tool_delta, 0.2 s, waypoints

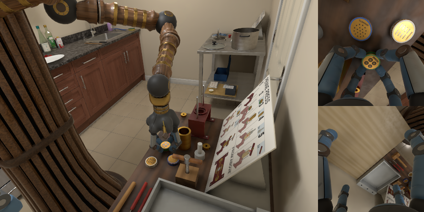R -269 222 38, 0 100 0, 43 0 90, 195, tips 0 -110 179, 109 0 179, 0 109 179, -109 0 179. L -27 565 584, 0 100 0, -64 0 -76, 41, tips 0 30 177, 31 0 177, 0 -31 176, -30 -1 177. Camera 590, -5 53 85, 100 10 0

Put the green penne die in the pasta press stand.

R500500500500500500500 L500500470500500500485t500481490i472500485m499527485r527500485
